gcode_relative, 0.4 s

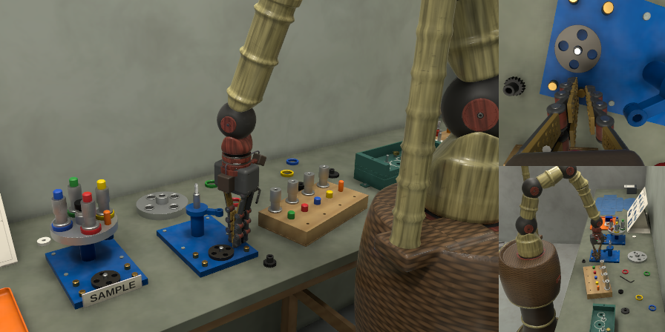R 385 299 35, 0 0 -100, 89 46 0, 10. Base. Camera -548 717 618, 84 -40 -37, -43 -90 1

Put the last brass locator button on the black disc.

G91 G1 X0.0 Y0.0 Z0.0 A0.0 B0.0 C0.0 S24.9
